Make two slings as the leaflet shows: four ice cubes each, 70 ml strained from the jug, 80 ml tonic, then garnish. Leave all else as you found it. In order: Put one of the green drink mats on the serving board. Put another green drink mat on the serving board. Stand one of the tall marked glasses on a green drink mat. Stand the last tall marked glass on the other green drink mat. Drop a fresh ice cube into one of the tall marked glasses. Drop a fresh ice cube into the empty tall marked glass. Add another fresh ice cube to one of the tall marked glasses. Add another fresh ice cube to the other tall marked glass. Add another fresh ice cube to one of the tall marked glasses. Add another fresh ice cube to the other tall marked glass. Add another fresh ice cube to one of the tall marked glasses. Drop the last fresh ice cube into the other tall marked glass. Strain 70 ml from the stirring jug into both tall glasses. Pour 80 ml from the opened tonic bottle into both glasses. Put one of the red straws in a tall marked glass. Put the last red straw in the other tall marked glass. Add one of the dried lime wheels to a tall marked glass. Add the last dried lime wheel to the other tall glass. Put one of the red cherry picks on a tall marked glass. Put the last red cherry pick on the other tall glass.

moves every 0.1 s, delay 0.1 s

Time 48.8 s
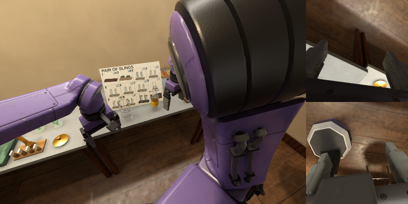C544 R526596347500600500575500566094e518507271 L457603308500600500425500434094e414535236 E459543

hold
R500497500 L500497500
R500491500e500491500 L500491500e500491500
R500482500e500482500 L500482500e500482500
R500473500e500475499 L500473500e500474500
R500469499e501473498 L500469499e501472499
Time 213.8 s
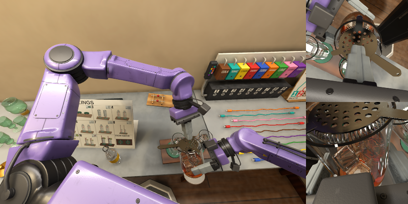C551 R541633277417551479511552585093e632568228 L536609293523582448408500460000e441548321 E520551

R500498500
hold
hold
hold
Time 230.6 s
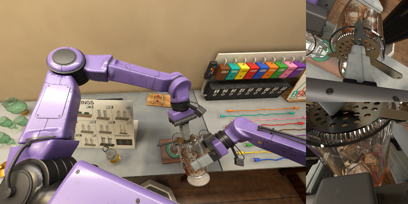C551 R540628277422551464519574564093e629562237 L535614294523582448409500459000e440550322 E520551

hold
hold
hold
hold
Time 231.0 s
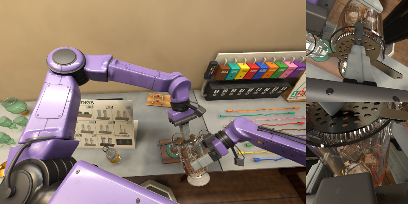C551 R540628277422551464519574564093e629562237 L535614294523582448409500459000e440550322 E520551

hold
hold
hold
hold
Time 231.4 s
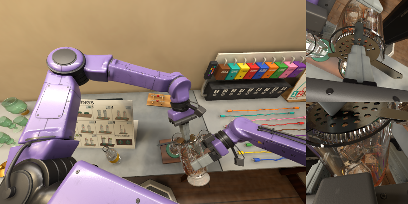C551 R540628277422551464519574564093e629562237 L535614294523582448409500459000e440550322 E520551

hold
hold
hold
hold
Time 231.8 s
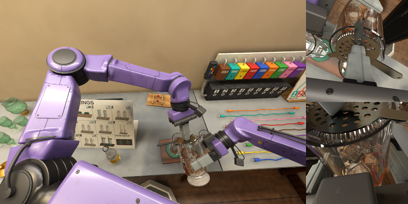C551 R540628277422551464519574564093e629562237 L535614294523582448409500459000e440550322 E520551

hold
hold
hold
hold
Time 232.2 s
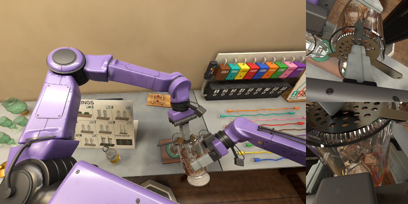C551 R540628277422551464519574564093e629562237 L535614294523582448409500459000e440550322 E520551

hold
hold
hold
hold
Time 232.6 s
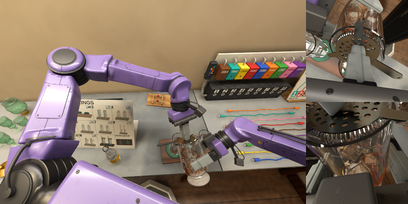C551 R540628277422551464519574564093e629562237 L535614294523582448409500459000e440550322 E520551

hold
hold
hold
hold
